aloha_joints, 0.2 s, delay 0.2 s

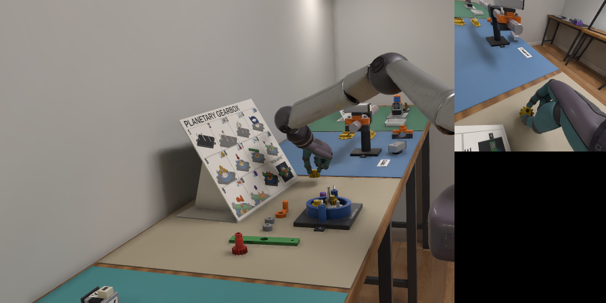R joints 40 72 34 46 99 -75 -37, 629 -449 43, 31 -29 -91, -69 -72 0, 5, tips 15 32 125, 15 62 126, 7 44 68, -10 41 61, -21 40 55. Torso joints 683. Camera -91 1127 467, 54 -82 -20, -84 -53 -8
[0.703, 1.263, 0.602, 0.808, 1.728, -1.305, -0.649, 0.06, 0.015, 0.032, 0.125, 0.015, 0.062, 0.126, 0.007, 0.044, 0.068, -0.010, 0.041, 0.061, -0.021, 0.040, 0.055, 0.683]

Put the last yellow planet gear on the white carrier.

[0.706, 1.240, 0.610, 0.807, 1.737, -1.321, -0.669, 0.00, 0.016, 0.038, 0.123, 0.016, 0.057, 0.124, 0.007, 0.044, 0.069, -0.010, 0.041, 0.060, -0.020, 0.040, 0.055, 0.683]
